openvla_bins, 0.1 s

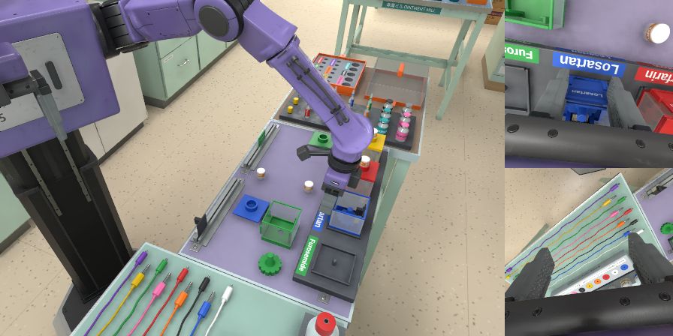R -315 -32 470, 0 74 67, 76 -44 48, 94. L 186 79 844, -7 72 69, 40 -62 68, 49. Base. Camera 704, 0 -74 -68

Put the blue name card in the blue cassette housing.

128 128 128 128 128 128 255 128 128 128 128 128 128 160 128 128 128
